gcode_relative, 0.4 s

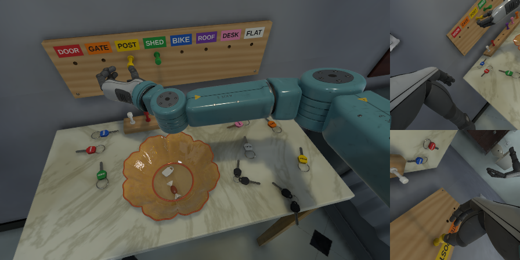R 640 75 237, 100 0 0, 0 100 -1, 29, tips 14 22 125, 24 67 125, 7 66 125. L 450 400 241, -1 0 -100, -99 15 1, 96, tips 15 12 123, 21 -106 124, 4 -106 125. Base. Head -13 49. Camera 175 -17 504, 64 -14 -75, -22 -98 0

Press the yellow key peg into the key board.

T1 G91 G1 X4.4 Y-3.5 Z2.2 A0.0 B0.0 C0.0 S24.6
T1 M100 (thumb) 0.5 2.8 -0.6
M100 (base) -0.4 0.0 0.0
